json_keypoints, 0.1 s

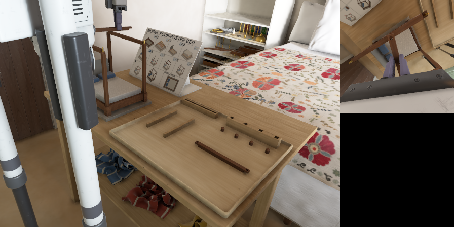R 716 235 346, 0 0 -100, -53 -85 1, 13. Base. Camera -175 -510 571, 77 40 -49, 49 -87 5
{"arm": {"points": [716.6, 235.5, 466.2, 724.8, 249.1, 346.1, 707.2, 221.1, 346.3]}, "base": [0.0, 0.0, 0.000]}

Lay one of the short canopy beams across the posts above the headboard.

{"arm": {"points": [733.5, 299.1, 465.2, 739.0, 311.8, 345.3, 727.9, 288.2, 345.1]}}
